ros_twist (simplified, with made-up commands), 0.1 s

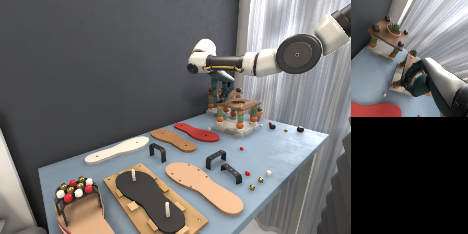R 529 -350 147, 0 0 -100, -44 -90 0, 16, tips 13 32 124, 24 61 125, 6 64 126, -10 43 56, -22 42 51. Base. Camera 234 409 346, 55 -77 -33, -82 -57 -4

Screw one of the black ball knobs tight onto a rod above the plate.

twist: {linear: {x: 0.003, y: -0.004, z: 0.010}, angular: {x: 0.00, y: 0.00, z: 0.00}}
gripper: {position: 0.001}
thumb: {thumb_x: -0.074, thumb_y: -0.150, thumb_z: 0.084}
index: {index_x: 0.016, index_y: 0.056, index_z: 0.022}
middle: {middle_x: 0.006, middle_y: 0.078, middle_z: 0.039}
ring: {ring_x: 0.000, ring_y: 0.000, ring_z: 0.000}
little: {little_x: 0.000, little_y: 0.000, little_z: 0.000}
cmd_vel: {linear: {x: 0.000, y: 0.000}, angular: {z: 0.00}}
